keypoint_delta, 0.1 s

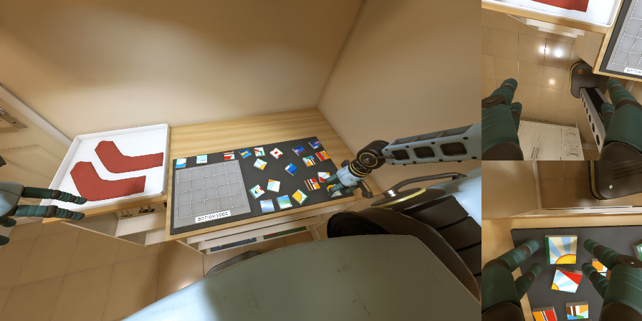R 387 588 283, 0 100 0, -98 0 -18, 57, tips 19 -37 131, 19 36 131, -19 36 131, -19 -36 131. L -421 349 95, 0 100 0, 93 0 37, 112, tips 19 66 131, 19 -66 131, -19 -66 131, -19 66 131. Base. Camera 632, 0 82 58, 100 0 0

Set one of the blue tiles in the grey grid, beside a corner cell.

R500504500493501499506501501t500505500i500495500m500495500r500505500 L500500500500500500500500500 B500500500
